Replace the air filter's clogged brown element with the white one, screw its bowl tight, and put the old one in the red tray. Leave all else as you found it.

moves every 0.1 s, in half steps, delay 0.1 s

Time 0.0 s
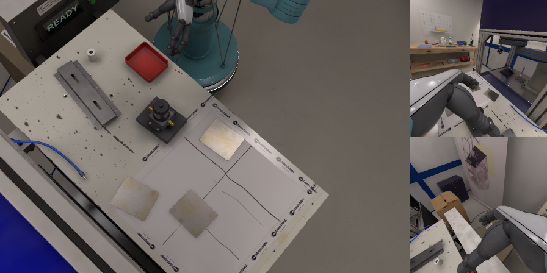C569 R419748508509567426405529514096t515488623i521606624m504606625e411742597 L490744409438567460446500584096t515512623i521394624m504394625e573724425

hold
B500503500
B499509500
B497518501
B495528501
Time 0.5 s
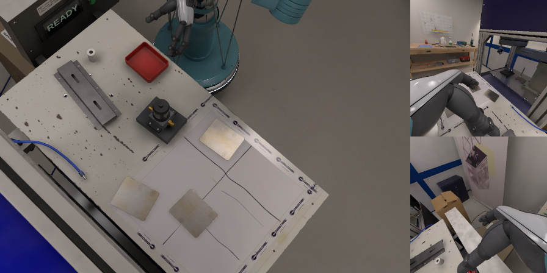C569 R420748506509567426405529514096t515488623i521606624m504606625e412742596 L491744407438567460446500584096t515512623i521394624m504394625e574723424

B494537501
B493544501
B492550502
B491555502
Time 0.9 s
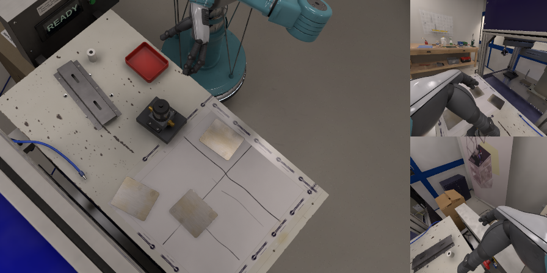C569 R431748491509567426405529514096t515488623i521606624m504606625e421742583 L503744392438567460446500584096t515512623i521394624m504394625e584723412

B490560502
B490564502
B490566502
B489566502
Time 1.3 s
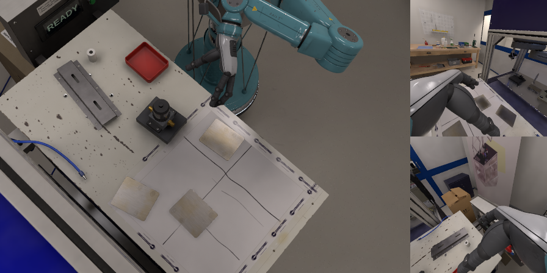C569 R448748468510567426405529513096t515488623i521606624m504606625e437742561 L521744370438567460445500584096t515512623i521394624m504394625e601723390

B489565502
B490563502
B491560502
B491556501
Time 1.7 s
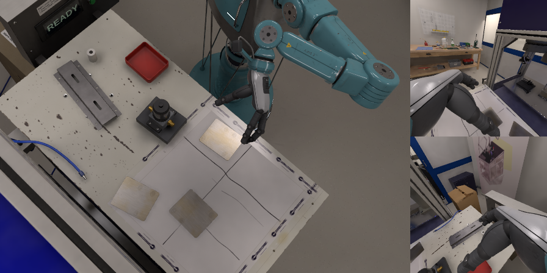C569 R468748441510567426405529513096t515488623i521606624m504606625e459742531 L541744343438567459445500583096t515512623i521394624m504394625e624724362

B492551501
B493544501
B494536501
B495528501
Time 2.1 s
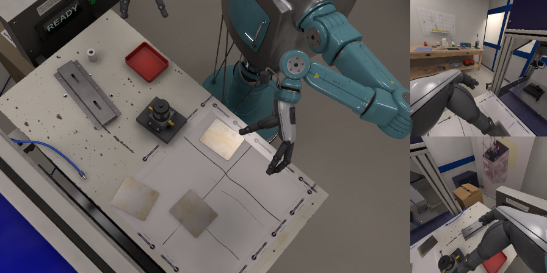C569 R480748426510567426405529513096t515488623i521606624m504606625e469742517 L553744328438567459445500583096t515512623i521394624m504394625e634724349

B497520501
B498511501
hold
hold
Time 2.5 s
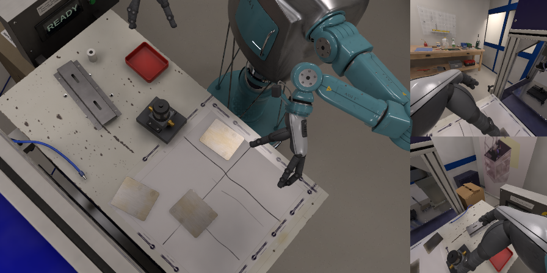C569 R485748419511567427405529512096t515488623i521606624m504606625e475742510 L558744322439567459444500583096t515512623i521394624m504394625e640724341

hold
hold
hold
R500504500e500516494 L500504500
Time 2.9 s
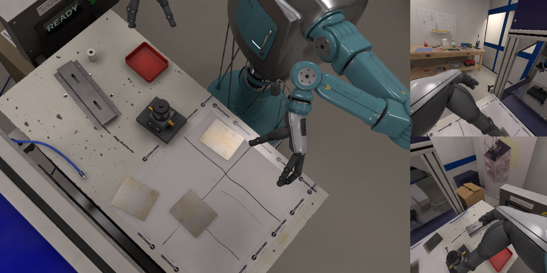C569 R484748420511567426405529512096t515488623i521606624m504606625e475742510 L558744323439567459444500583096t515512623i521394624m504394625e640724342

R498518501e498552477 L498518501e497522497
R497536499e499588462 L497536499e493548492
R497548497e501602457 L496546495e490562491
R499546498e503598456 L493548494502500499500e490556491
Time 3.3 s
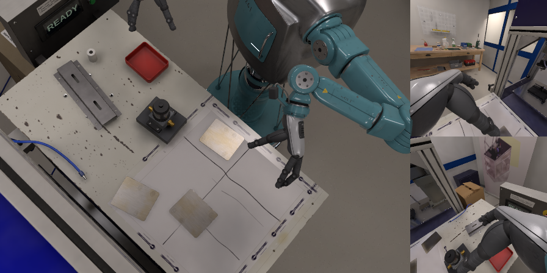C569 R484754420511567427405529512096t515488623i521606624m504606625e475753506 L558750323439568459444500583096t515512623i521394624m504394625e640729341

R502538499e502580459 L494542496501500497500e489544493
R503520501e499544473 L496528499e492528496
hold
L500500500
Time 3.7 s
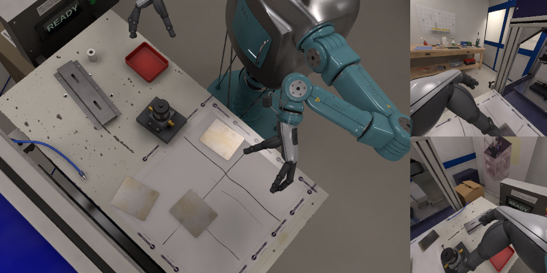C569 R484760420511567426405529512096t515488623i521606624m504606625e475769498 L556757322440569459444500583096t515512623i521394624m504394625e638739339

R503500501
hold
hold
R497502499
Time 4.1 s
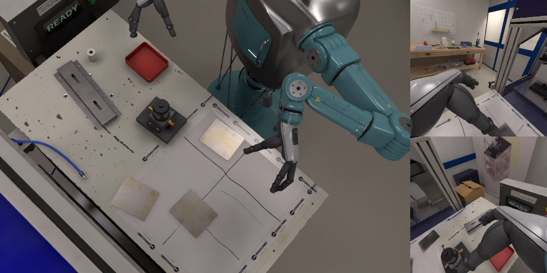C569 R484760420511567426405529512096t515488623i521606624m504606625e475769498 L557757322440569459444500583096t515512623i521394624m504394625e638738339

R489510500503494503500
R475524501510484509500e496500536
R457540505516474515500e492498560
R442552510520466520500e494498577
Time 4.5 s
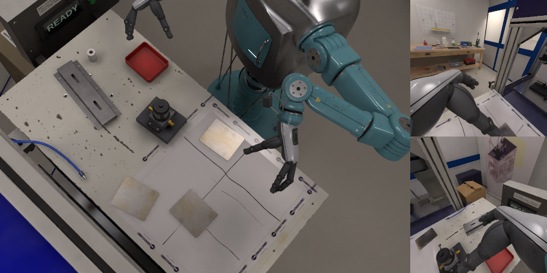C569 R481764420513571431403524506096t515488623i521606624m504606625e474769501 L557757322440569459444500583096t515512623i521394624m504394625e638738339

R429562522521464522500e498498588
R422564533522464524500e503496590
R423562541519466523500e509496588
R432554542514472520500e511496577
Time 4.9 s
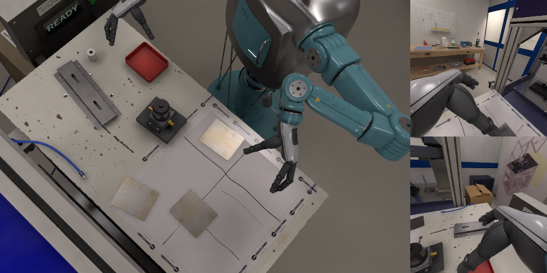C569 R466777426516583447402508483096t515488623i521606624m504606625e474769518 L557757322440569459444500583096t515512623i521394624m504394625e638739339

R449540536511480517500e510496558
R472522523506488511500e508498533
R489508510e504496516
Re501500502
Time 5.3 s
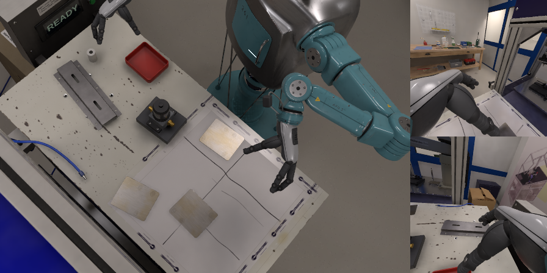C569 R457784432514588455405500470096t515488623i521606624m504606625e476768531 L557757322440568459444500583096t515512623i521394624m504394625e638738339

hold
hold
hold
L500502500502502499500
L496508499503504497500
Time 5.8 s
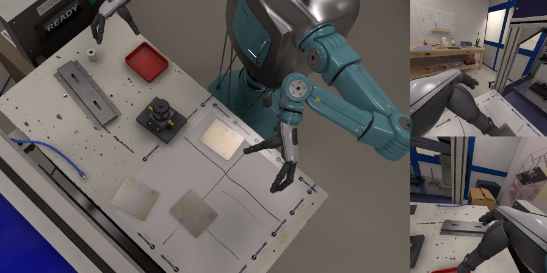C569 R457784433514588455404500470096t515488623i521606624m504606625e476768531 L557757322440569459444500583096t515512623i521394624m504394625e638738339

L491514499505508496500e501512497
L485522501506516493500e501522497
L480528503508522493500e501528497
L472532506509528490500e498534494
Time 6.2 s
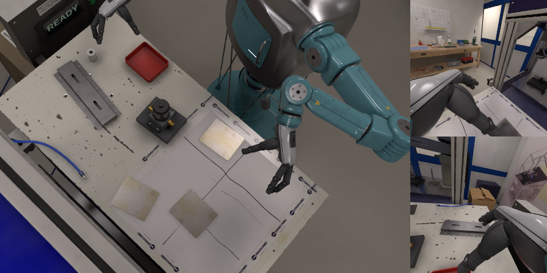C569 R457784433514588455404500470096t515488623i521606624m504606625e476768531 L555760322439572466450499587096t515512623i521394624m504394625e638741339

L464536513511534490500e492540490
L454540519509540490500e487542488
L442540528507548491500e481544488
L432538535505554490500e473544484
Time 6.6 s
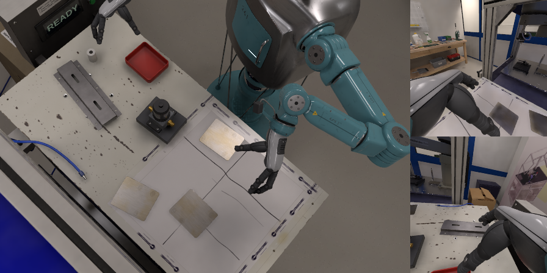C569 R457784433514588455404500470096t515488623i521606624m504606625e476768531 L547768325439578486472495596096t515512623i521394624m504394625e637749337

L427534546501560491500e465542487
L419528557496564495500e455536487
L415524565490568497500e448532487
L414516574482572498500e444522486
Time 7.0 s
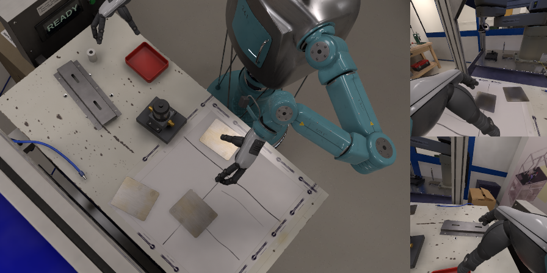C569 R457784432514588455404500470096t515488623i521606624m504606625e476768531 L532776336445582513515495599096t515512623i521394624m504394625e629759334

L417510581478572499500e440512488
L421504586473572501500e436502489
L427502586469570503500e435494492
L435500583467568503500e436488494
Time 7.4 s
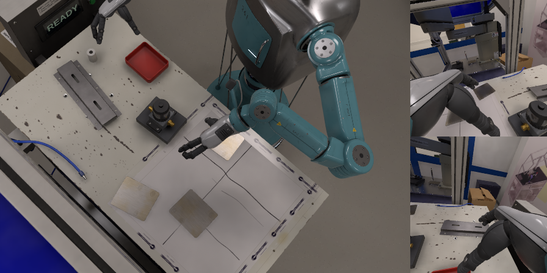C569 R457784432514588455404500470096t515488623i521606624m504606625e476768531 L515778353457586526563509577096t515512623i521394624m504394625e615762331

L443500578465564504500e441478496
L452500573464558507500e448472498
L460500566464552507500e453472500
L469502556466544506500e458472502
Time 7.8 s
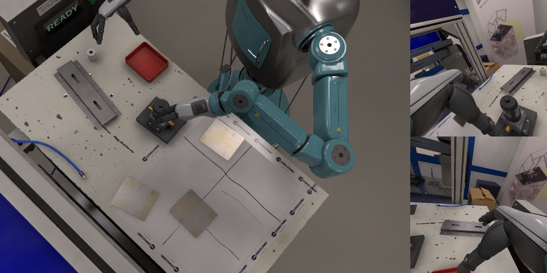C569 R457784432514588455404500470096t515488623i521606624m504606625e476768531 L502779370466592520590526535096t515512623i521394624m504394625e601758331

L473502544470538505500e463468505
L481502535474532505500e474474503
L486500526479524506500e480478503
L489502517484516504500e484484504
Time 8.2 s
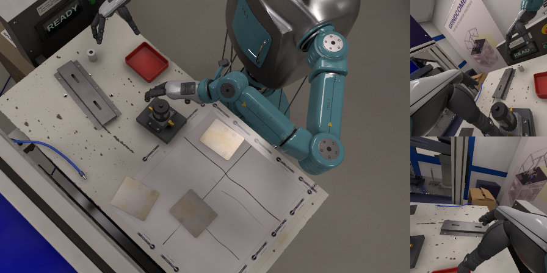C569 R457784433514588455404500470096t515488623i521606624m504606625e476768531 L496779380467594508594533501096t515512623i521394624m504394625e593752331

L493500509492510501500e489488504
hold
hold
L500500500500500500500
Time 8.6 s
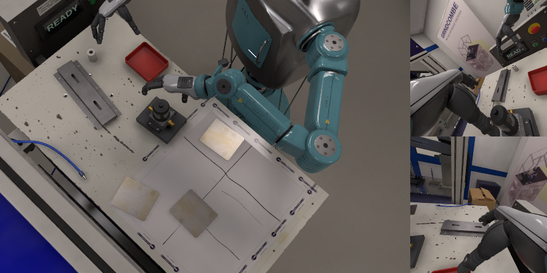C569 R457784433514588455404500470096t515488623i521606624m504606625e476768531 L495779382466594504593534490096t515512623i521394624m504394625e591749332

hold
hold
hold
L497504499497514497500t500496501i500504501m500504500
L493508498495532491500t500490501i500510501m500510500
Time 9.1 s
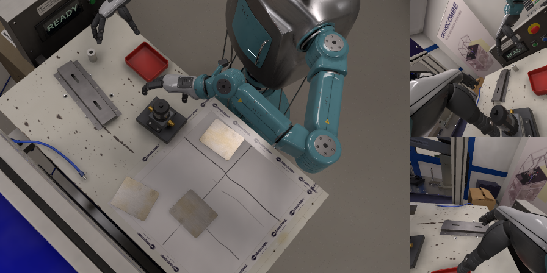C569 R457784432514588455404500470096t515488623i521606624m504606625e476768531 L495779382466594504593534490096t515512623i521394624m504394625e591749332

L490512495493548486500t500489501i500512501m500512500
L485514495492558484500t500488500i500511500m500512500
L483514495489564483500t500496500i500502500m500501500
L484514497489568483500t500485501i500508501m500505500
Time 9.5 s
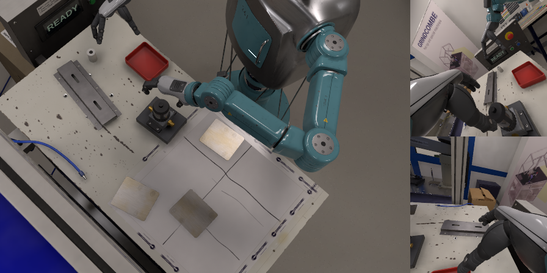C569 R457784432514588455404500470096t515488623i521606624m504606625e476768531 L493782382477597508588524459079t515500624i521407626m504406625e588748333

L487516498490570484500t500498500i500501500m500501500
L487516500489572487500t500489500i500507500m500505500
L492514503488572491500t500504499i500498499m500502500
R500500500 L497514503489572493500i500499500
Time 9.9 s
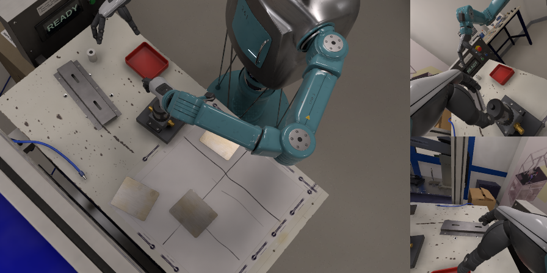C569 R457784432514588455404500470096t515488623i521606624m504606625e476768531 L491786381494600507553509416064t515490625i521413626m504410625e569752340

L498516501488572496500e429498545
L498520501489572498500e433494550
L500528500491572499500e432500553
L501540502495572498500e436508557
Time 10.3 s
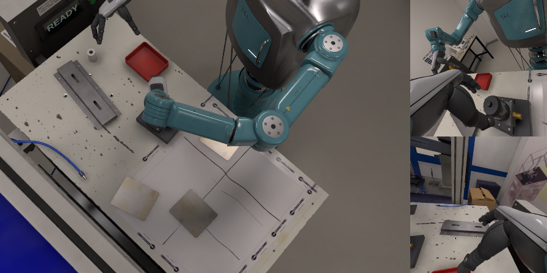C569 R457784432514588455404500470096t515488623i521606624m504606625e476768531 L490789381499600503509503400069t515495624i521411626m504411625e558751347

L500548500496568499500
L499548498498562501500
L502542499498548501500
L502534499498534501500
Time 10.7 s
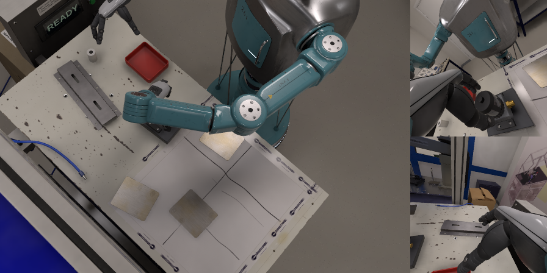C569 R457784432514588455404500470096t515488623i521606624m504606625e476768531 L491798381500600501460501408070t515495624i521411626m504411625e546754359

L500520500498520501500
hold
L500500500
hold
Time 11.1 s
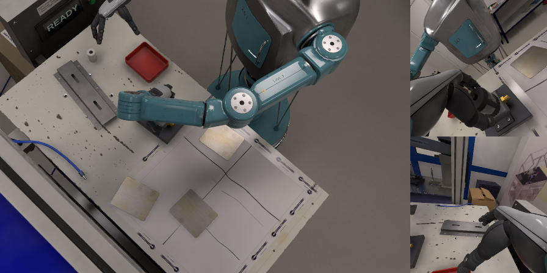C569 R457784432514588455404500470096t515488623i521606624m504606625e476768531 L491803381500600501445500417070t515495624i521411626m504411625e543756363

Lt500496500m500503500
Lt500494500i500503499m500505500
Lt500494500m500505500
Lt500495500i500504500m500505500
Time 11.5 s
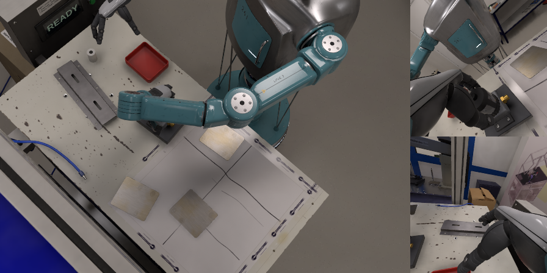C569 R457784432514588455404500470096t515488623i521606624m504606625e476768531 L491803381500600500445500416065t515493624i521412626m504413625e543756363

Lt500495500i500506500m500505500
Li500506500m500505500
Lt500496500i500505500m500505500
Lt500496500i500505500m500505500
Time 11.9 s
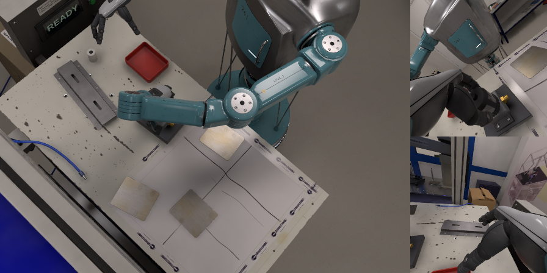C569 R457784432514588455404500470096t515488623i521606624m504606625e476768531 L491803381500600500445500416053t515487624i521418625m504419625e543756363

Lt500496500i500505500m500505500
Lt500501500i500505500m500505500
Lt500490499i500506499m500503499
Lt501478496i500513498m500506498
L499500498500498500500t502468492i499519496m500509497
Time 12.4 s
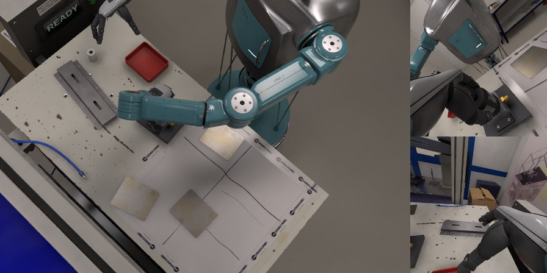C569 R457784433514588455404500470096t515488623i521606624m504606625e476768531 L491802381500600500445500416047t515485624i521423625m504424626e543756363

L499500498500490500500m500510497
L500500500500478500500t502469492i499521496m500513497
L501500502500464500500t503469492
L501500502500452500500t506469492e535502455
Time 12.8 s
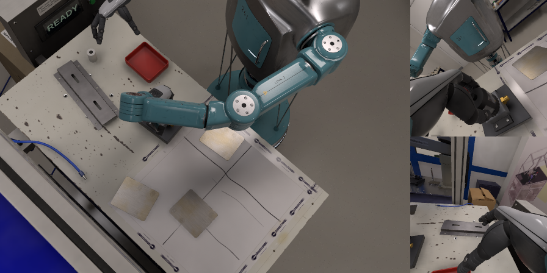C569 R457784432514588455404500470096t515488623i521606624m504606625e476768531 L491803381500600500452500412044t513482624i522423625m504423625e545757361

L498500501500438500500
L498500501501426502500t510468491
L498500501501410502500e576504434
L498500501500398500500
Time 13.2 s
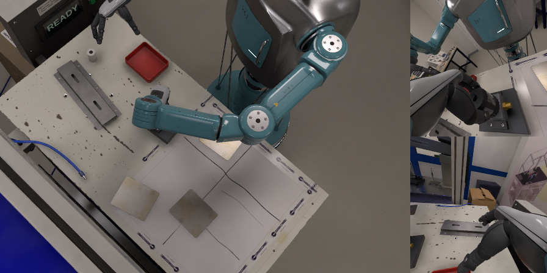C569 R457784433514588455404500470096t515488623i521606624m504606625e476768531 L491802381500600499492499400044t512483624i522424625m504424625e555758350

L500502500500392500500
L500502500501394502500e573476456
L500500500503402501500
L500500500503410501500
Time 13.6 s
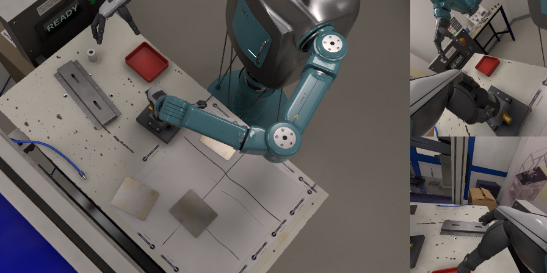C569 R457784432514588455404500470096t515488623i521606624m504606625e476768531 L491802381500600499563499422043t517483624i522424625m503425625e571755339

L501502502501414502500
L501502502500416500500
L501500502502414499500
L499502503502406499500
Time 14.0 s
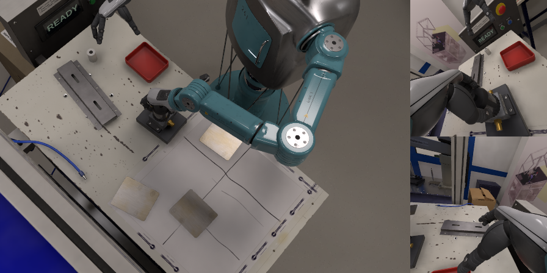C569 R457784432514588455404500470096t515488623i521606624m504606625e476768531 L491802381500600499597500475043t517482624i521424626m503425625e576749337

L499502503500398500500t502468491i499520495m501511497
L498500501500394500500
L498500501500394500500
L498500501499394498500
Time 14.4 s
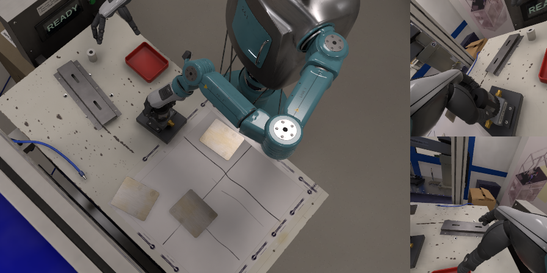C569 R457784432514588455404500470096t515488623i521606624m504606625e476768531 L491802381500600500589500546043t516483624i521424625m504425625e566748341

L498502501499394498500e422488567
L498502501499394498500e427460575
L500500500497396499500e436444581
L500500500497412499500e453458568
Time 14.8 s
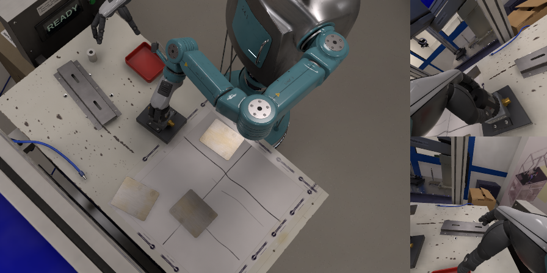C569 R457784432514588455404500470096t515488623i521606624m504606625e476768531 L491802381500600501532499595043t515483624i521424625m504425625e551745354

L500500500499436498500e467478550
L500500500501464497500
hold
hold
